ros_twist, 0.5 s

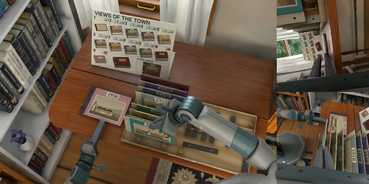R 414 -367 200, 30 40 -87, 80 -60 1, 4. L 575 -169 24, 80 -59 -6, -5 5 -100, 12. Base. Camera -27 -204 1305, 48 -12 -87, -32 -94 -4

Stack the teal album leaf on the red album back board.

right_twist: {linear: {x: 0.003, y: -0.008, z: 0.208}, angular: {x: 0.07, y: 0.07, z: -0.02}}
right_gripper: {position: 0.000}
left_twist: {linear: {x: 0.000, y: 0.000, z: 0.000}, angular: {x: 0.00, y: 0.00, z: 0.00}}
left_gripper: {position: 0.012}
cmd_vel: {linear: {x: 0.000, y: 0.000}, angular: {z: 0.000}}
